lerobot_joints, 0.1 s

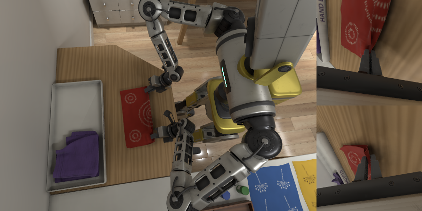R joints 92 18 -147 130 -164 74 49, 351 -124 828, 61 3 -79, -79 -5 -61, 9. L joints 67 35 -121 130 9 -88 27, 337 126 824, 61 3 -79, -79 -4 -61, 2. Torso joints 448. Base. Camera 397 251 1688, -11 -31 -94, -99 8 8
{"right_j1.pos": 91.9, "right_j2.pos": 18.4, "right_j3.pos": -146.8, "right_j4.pos": 129.6, "right_j5.pos": -164.0, "right_j6.pos": 74.5, "right_j7.pos": 49.1, "right_grip.pos": 8, "left_j1.pos": 66.7, "left_j2.pos": 35.3, "left_j3.pos": -121.3, "left_j4.pos": 129.9, "left_j5.pos": 9.4, "left_j6.pos": -88.0, "left_j7.pos": 27.3, "left_grip.pos": 2, "t1.pos": 447.5, "forward.pos": 0.0, "left.pos": 0.0, "turn_left.pos": 0.0}

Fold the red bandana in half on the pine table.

{"right_j1.pos": 92.1, "right_j2.pos": 18.5, "right_j3.pos": -146.8, "right_j4.pos": 129.8, "right_j5.pos": -164.0, "right_j6.pos": 74.6, "right_j7.pos": 49.1, "right_grip.pos": 28, "left_j1.pos": 66.8, "left_j2.pos": 35.5, "left_j3.pos": -121.3, "left_j4.pos": 130.3, "left_j5.pos": 9.4, "left_j6.pos": -88.2, "left_j7.pos": 27.3, "left_grip.pos": 14, "t1.pos": 447.5, "forward.pos": 0.0, "left.pos": 0.0, "turn_left.pos": 0.0}
